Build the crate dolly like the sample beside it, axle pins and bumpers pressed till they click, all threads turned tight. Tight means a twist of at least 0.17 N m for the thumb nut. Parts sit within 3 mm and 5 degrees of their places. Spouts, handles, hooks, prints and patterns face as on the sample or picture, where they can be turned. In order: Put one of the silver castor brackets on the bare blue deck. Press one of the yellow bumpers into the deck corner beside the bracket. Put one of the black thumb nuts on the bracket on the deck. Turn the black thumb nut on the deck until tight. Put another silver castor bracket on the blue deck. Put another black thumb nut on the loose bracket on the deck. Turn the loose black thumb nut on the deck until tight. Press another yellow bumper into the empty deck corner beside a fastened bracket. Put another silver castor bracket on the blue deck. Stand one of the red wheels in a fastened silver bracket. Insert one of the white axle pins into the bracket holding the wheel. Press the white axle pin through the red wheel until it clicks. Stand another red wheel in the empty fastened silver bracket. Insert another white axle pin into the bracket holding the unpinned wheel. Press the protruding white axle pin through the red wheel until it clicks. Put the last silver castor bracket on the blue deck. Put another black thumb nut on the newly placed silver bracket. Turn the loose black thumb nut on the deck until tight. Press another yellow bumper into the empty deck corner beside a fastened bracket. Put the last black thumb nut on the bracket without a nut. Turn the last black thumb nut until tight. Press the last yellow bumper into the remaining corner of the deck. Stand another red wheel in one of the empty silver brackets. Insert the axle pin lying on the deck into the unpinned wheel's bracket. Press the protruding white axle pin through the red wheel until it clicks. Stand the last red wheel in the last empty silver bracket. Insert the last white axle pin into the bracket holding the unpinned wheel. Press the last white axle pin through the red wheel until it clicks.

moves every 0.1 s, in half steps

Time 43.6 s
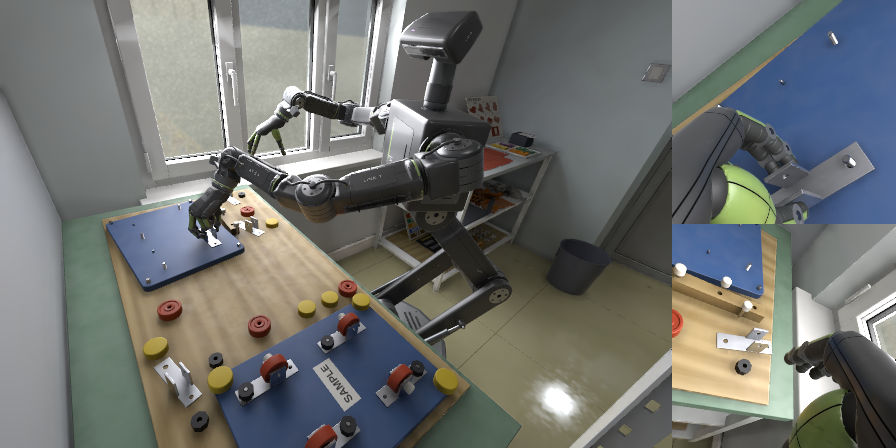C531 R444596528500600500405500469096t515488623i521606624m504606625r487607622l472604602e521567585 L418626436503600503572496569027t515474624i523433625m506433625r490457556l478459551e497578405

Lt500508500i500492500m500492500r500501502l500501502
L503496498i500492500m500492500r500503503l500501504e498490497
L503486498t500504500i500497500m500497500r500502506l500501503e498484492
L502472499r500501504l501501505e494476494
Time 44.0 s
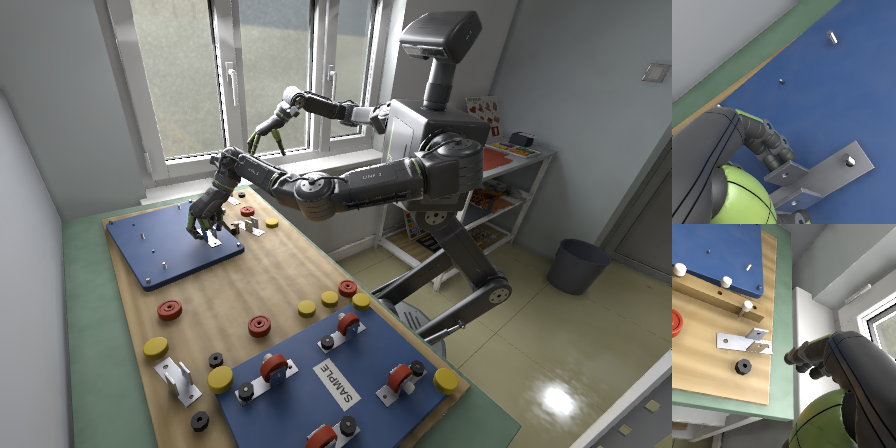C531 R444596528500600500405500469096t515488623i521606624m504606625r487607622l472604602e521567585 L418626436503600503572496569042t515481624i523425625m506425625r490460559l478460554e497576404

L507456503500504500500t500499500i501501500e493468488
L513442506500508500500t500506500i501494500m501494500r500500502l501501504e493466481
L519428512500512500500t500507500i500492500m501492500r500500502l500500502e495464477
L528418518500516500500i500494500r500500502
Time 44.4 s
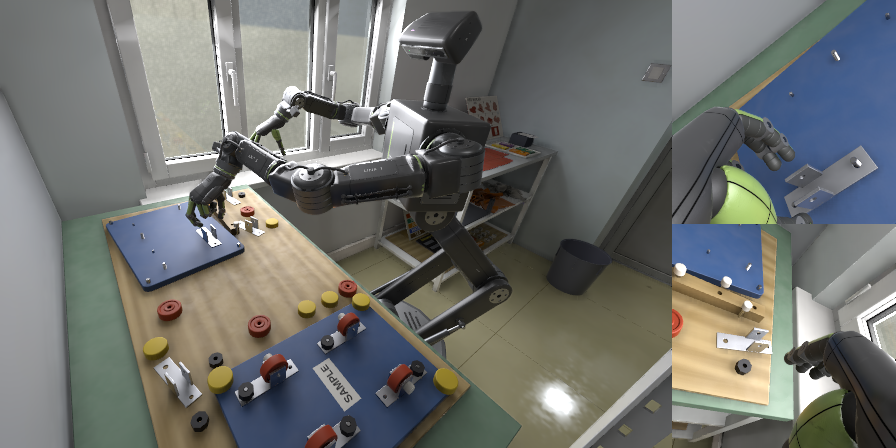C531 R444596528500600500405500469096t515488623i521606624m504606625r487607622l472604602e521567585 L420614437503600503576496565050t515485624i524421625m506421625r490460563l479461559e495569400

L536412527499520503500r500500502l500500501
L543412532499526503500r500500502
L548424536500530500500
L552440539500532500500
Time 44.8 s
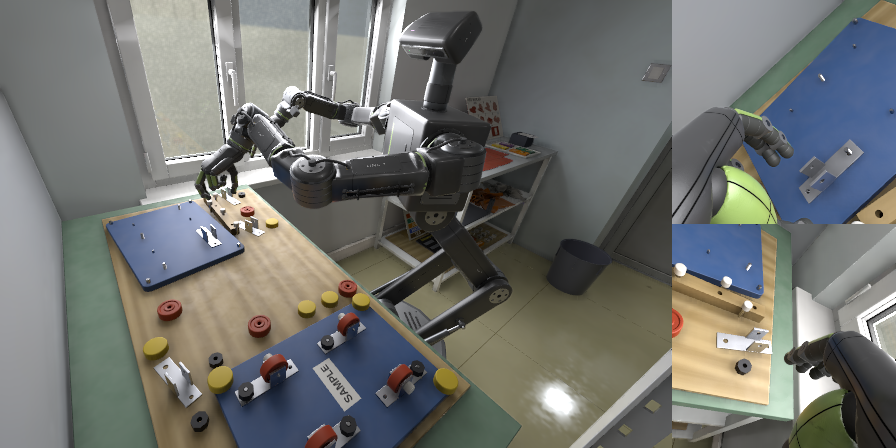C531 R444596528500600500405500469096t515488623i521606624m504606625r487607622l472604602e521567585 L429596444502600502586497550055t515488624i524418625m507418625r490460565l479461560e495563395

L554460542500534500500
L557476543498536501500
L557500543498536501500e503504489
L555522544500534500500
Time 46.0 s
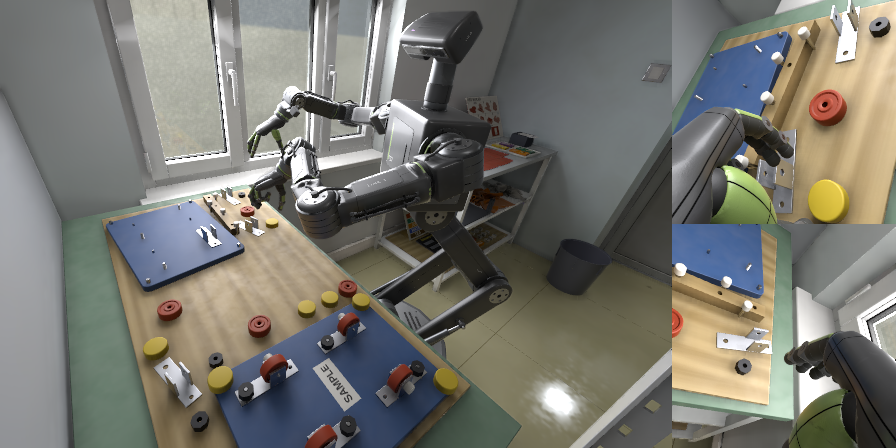C531 R444596528500600500405500469096t515488623i521606624m504606625r487607622l472604602e521567585 L457620467500600500599500490055t515488624i524418625m507418625r490460566l479461560e500579390

L510520505
hold
hold
hold
L501506497
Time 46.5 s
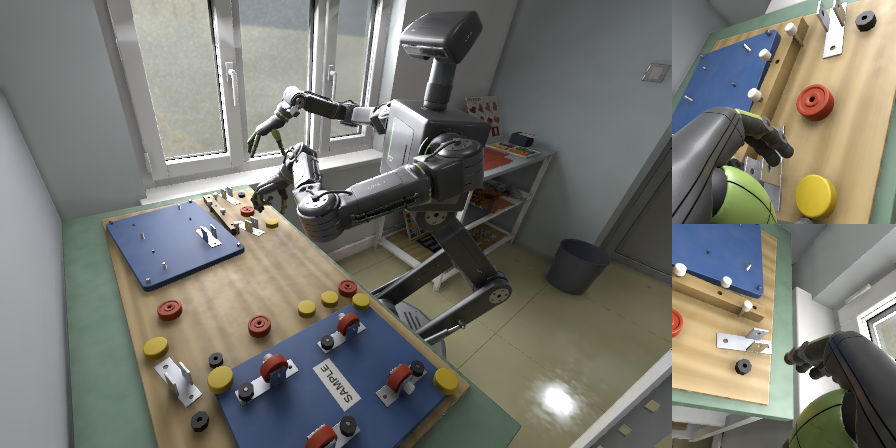C531 R444596528500600500405500469096t515488623i521606624m504606625r487607622l472604602e521567585 L458623468501600499599499487055t515488624i524418625m507418625r490460566l479461560e500581390

L501516497
L502526499501500502500
L502532499
L502532499
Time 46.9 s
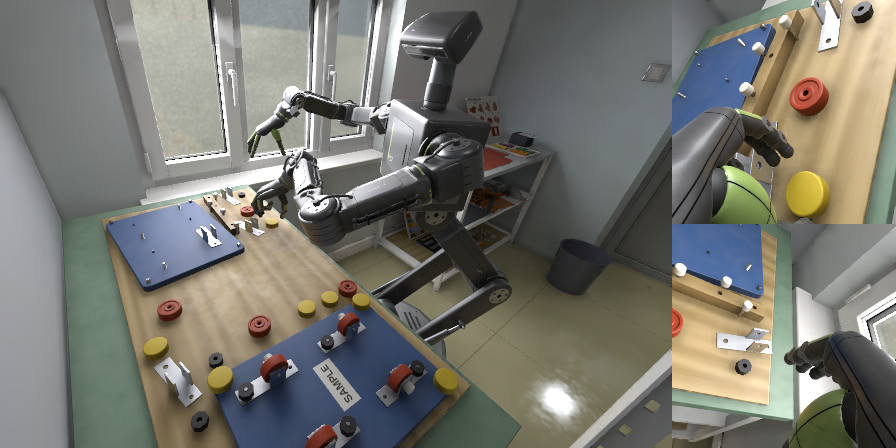C531 R444596528500600500405500469096t515488623i521606624m504606625r487607622l472604602e521567585 L458629468500600500599500487055t515488624i524418625m507418625r490460566l479461560e501584390

L502530499
L502522499
L502516499e499500503
Le498496501
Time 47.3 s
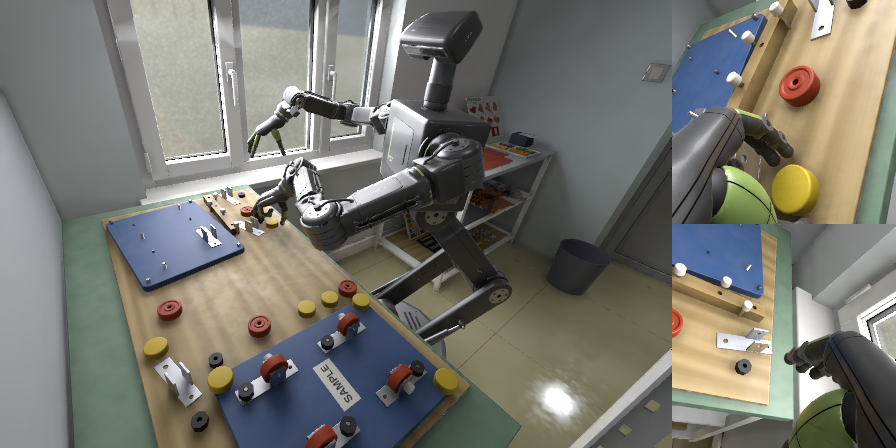C531 R444596528500600500405500469096t515488623i521606624m504606625r487607622l472604602e521567585 L458634468500600500599500487055t515488624i524418625m507418625r490460566l479461560e502586390

hold
hold
Lt500495500i500505500m500505500
hold
Lt500495500i500505500m500505500
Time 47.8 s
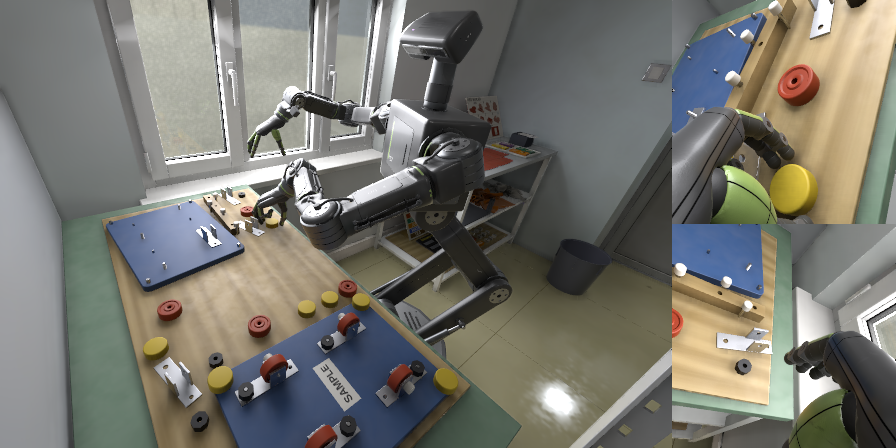C531 R444596528500600500405500469096t515488623i521606624m504606625r487607622l472604602e521567585 L458634468500600500599500487048t515485624i524422625m507422625r490460566l479461560e502586390

Lt500496500i500505500m500505500
Lt500496500i500505500m500505500
Lt500496500i500505500m500505500
Lt500496500i500505500m500505500
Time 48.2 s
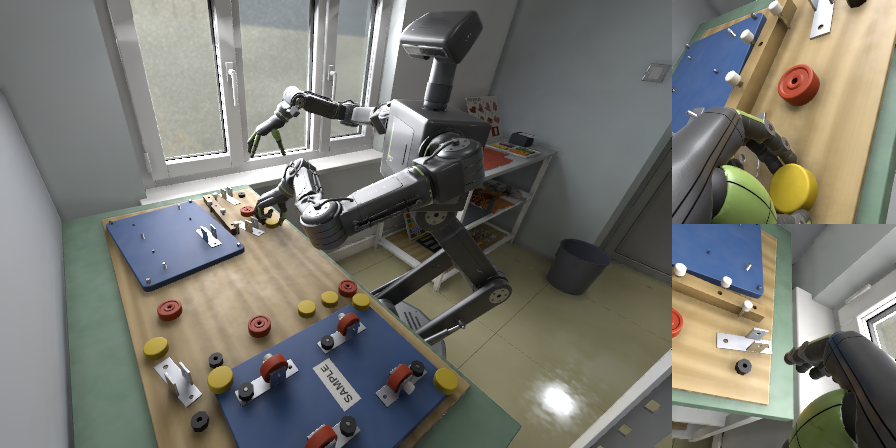C531 R444596528500600500405500469096t515488623i521606624m504606625r487607622l472604602e521567585 L458634468500600500599500487039t515481624i524428625m507427625r490460566l479461560e502586390

Lt500493499i500503499m500503499
Lt502476494i499510497m499510496r500500498l500500498
Lt504461486i498518495m499517493r500500497l501500497
Lt505457482i497521494m499520492
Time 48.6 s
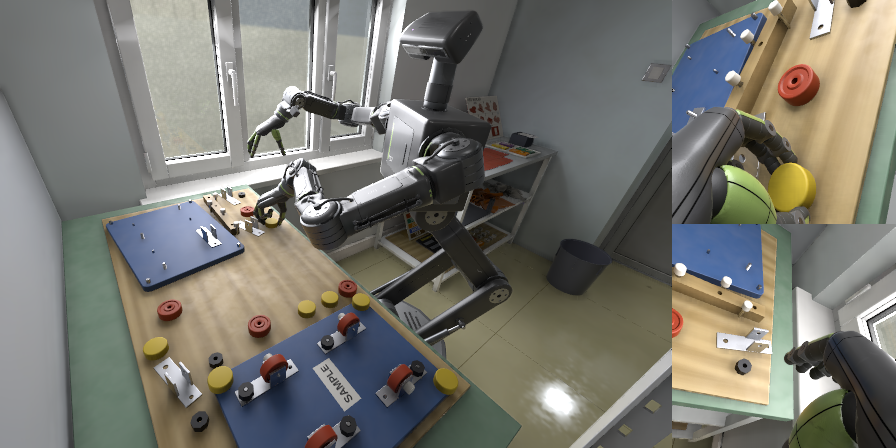C531 R444596528500600500405500469096t515488623i521606624m504606625r487607622l472604602e521567585 L458634468500600500599500487034t515478624i524429625m506429624r490460563l479461558e502586390

Lt505457482i497522493m499521492r500500497l501499497
Li497523493r500500497
Lm500522492l500500498
Lr500500497l500500498
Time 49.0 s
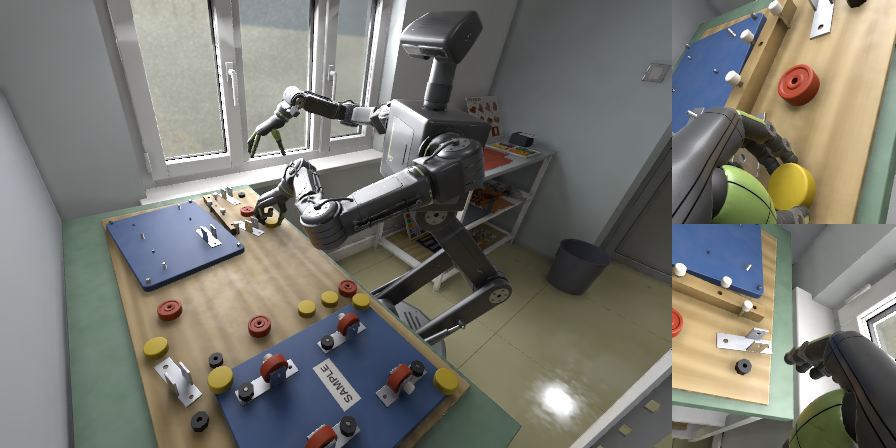C531 R444596528500600500405500469096t515488623i521606624m504606625r487607622l472604602e521567585 L458634468500600500599500487034t515478624i524430625m506429625r490460560l479460555e502586390

hold
L503488498r500499497l500499498
L502476496
L500464496
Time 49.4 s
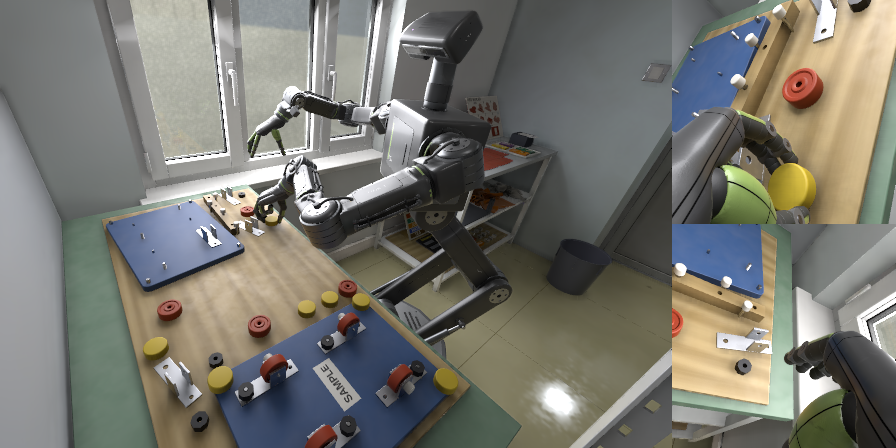C531 R444596528500600500405500469096t515488623i521606624m504606625r487607622l472604602e521567585 L458631468500600500599500488034t515478624i525430625m506429625r491459557l479459553e502585389

L498454492r499499499l500499498
L494442483500502500500
L489436471500504500500
L482432459500504500500r500498499
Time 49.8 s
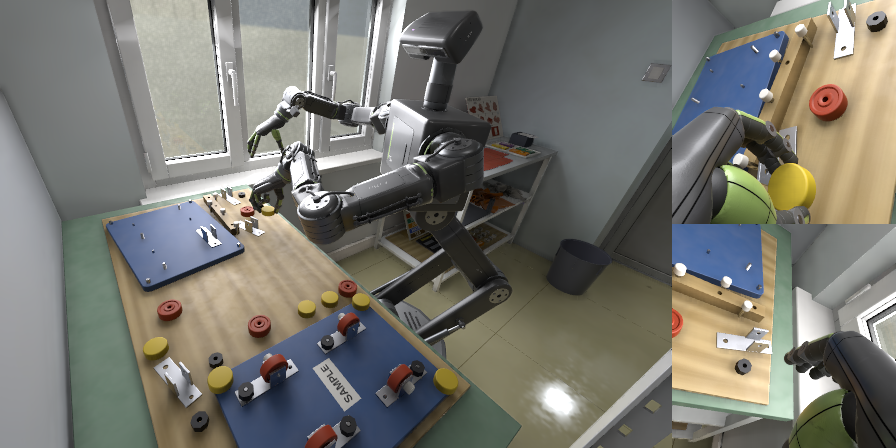C531 R444596528500600500405500469096t515488623i521606624m504606625r487607622l472604602e521567585 L455619463500600500599500486034t515478624i525430625m506429625r490458556l478458551e501579386

L478436448500506500500
L474448438500506500500e506464452
L469460430500508500500
L466480425500508500500
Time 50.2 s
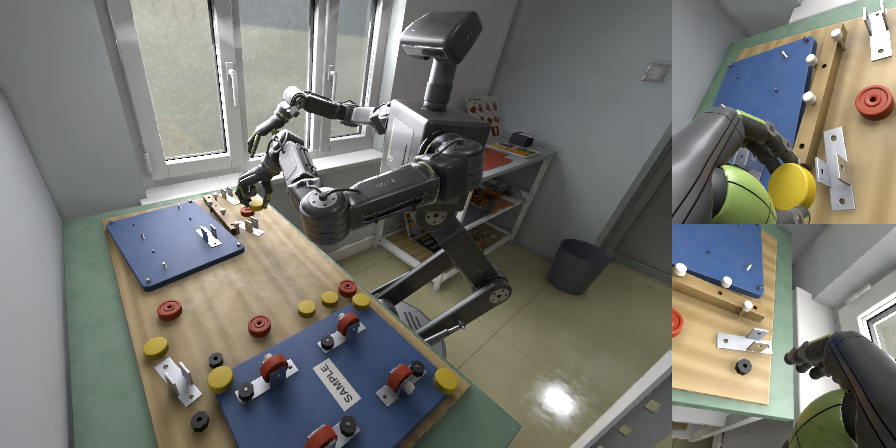C531 R444596528500600500405500469096t515488623i521606624m504606625r487607622l472604602e521567585 L449609450500600500598500481034t515478624i525430625m506429625r490457556l478458551e502572376

L465502423500508500500
L467522427500506500500
L470536432500506500500
L475542440500506500500
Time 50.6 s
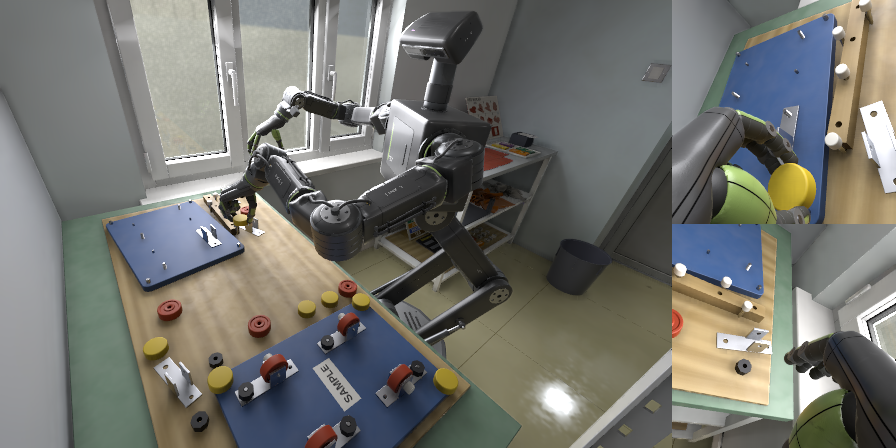C531 R444596528500600500405500469096t515488623i521606624m504606625r487607622l472604602e521567585 L441615435500600500597500476034t515478624i525430625m506429625r490457556l478458551e508574366

L480542451501506502500
L486536466
L490526476498502501500e508502490
L496514486
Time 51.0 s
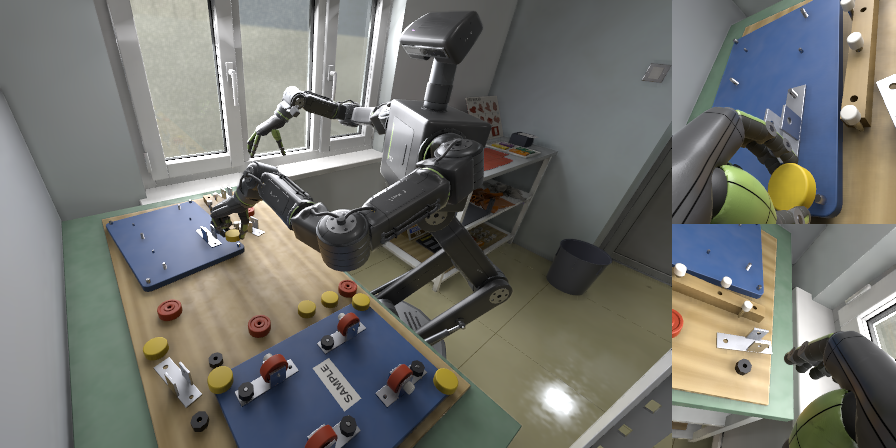C531 R444596528500600500405500469096t515488623i521606624m504606625r487607622l472604602e522567585 L438622428500600500596500473034t515478624i525430625m506429625r490457556l478458551e511576362

hold
hold
hold
L508504502502500499500
L513510506502500496500
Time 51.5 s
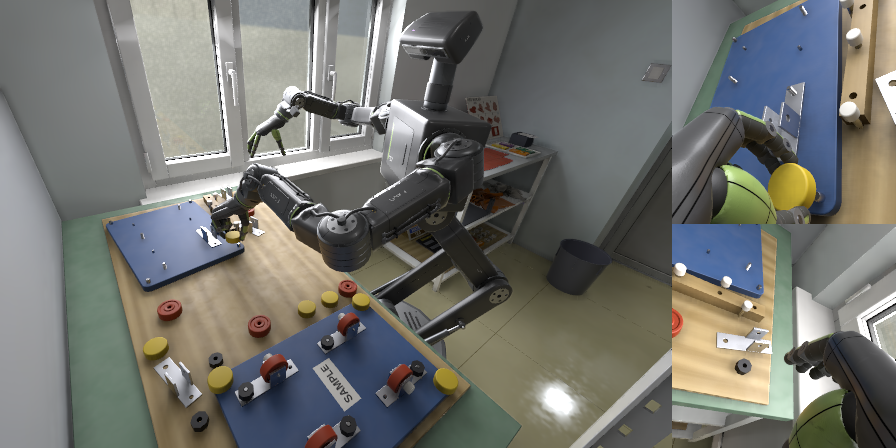C531 R444596528500600500405500469096t515488623i521606624m504606625r487607622l472604602e522567585 L439624428501600500596499473034t515478624i525430625m506429625r490457556l478458551e511576362

L514514508
L514514508501500497500
L510514505
L506512501502500499500
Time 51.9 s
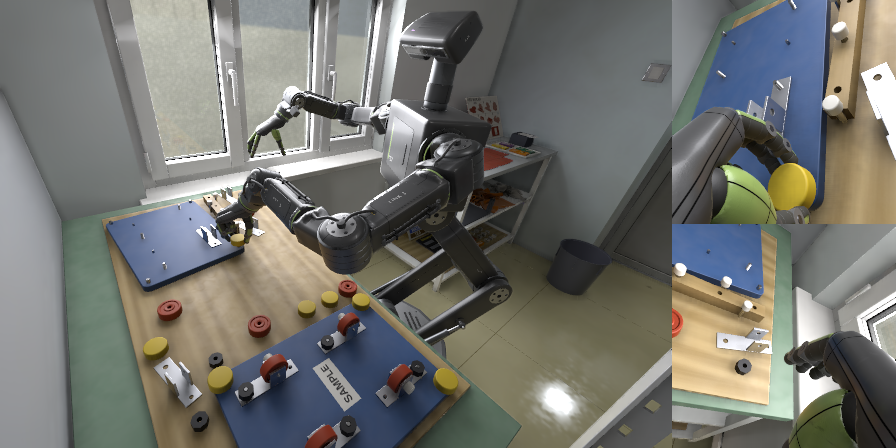C531 R444596528500600500405500469096t515488623i521606624m504606625r487607622l472604602e522567585 L441627430503600500596498473034t515478624i525430625m506429625r490457556l478458551e512578363

L502512499
L501512497
L502510499
L502506499
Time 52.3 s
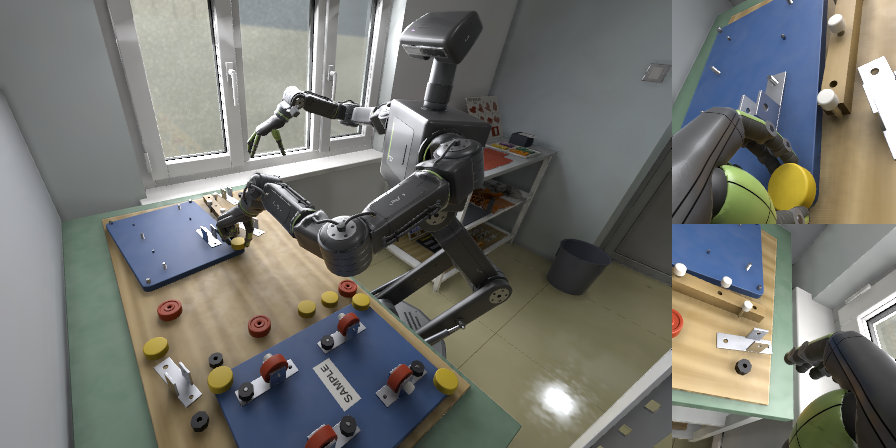C531 R444596528500600500405500469096t515488623i521606624m504606625r487607622l472604602e522567585 L441630430503600501596498473034t515478624i525430625m506429625r490457556l478458551e512580363

L502502499
hold
hold
L502506499
L502514499
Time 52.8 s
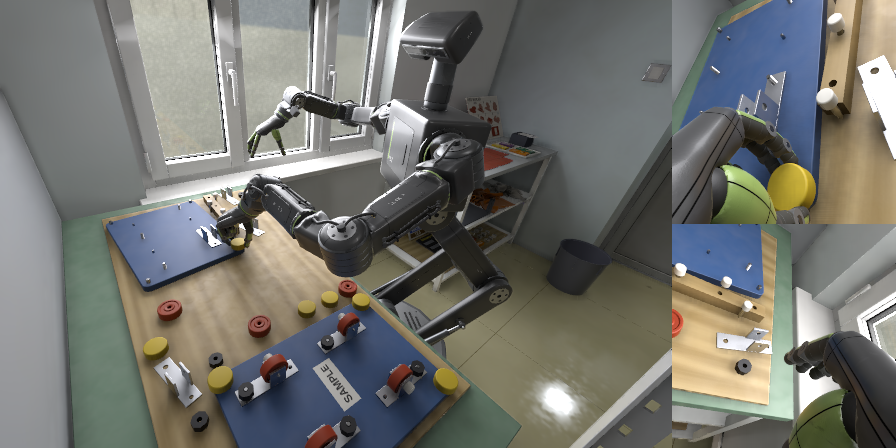C531 R444596528500600500405500469096t515488623i521606624m504606625r487607622l472604602e522567585 L441630430502600501596498473033t515478624i524431625m506430625r490457556l478458551e512580363

L503522498
L503532498
L503540498
L505544497
